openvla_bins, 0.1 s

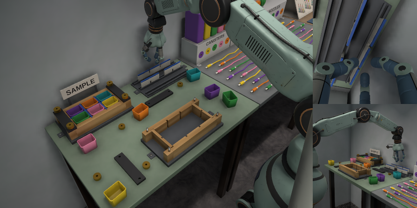R -10 -206 1150, -5 65 76, -58 -64 51, 25, tips 0 -21 147, 18 10 147, -18 11 147. Base. Camera 1496, -5 -74 -67

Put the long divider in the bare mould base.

128 129 133 128 126 126 47 128 128 128 128 128 128 128 128 128 128 128 128
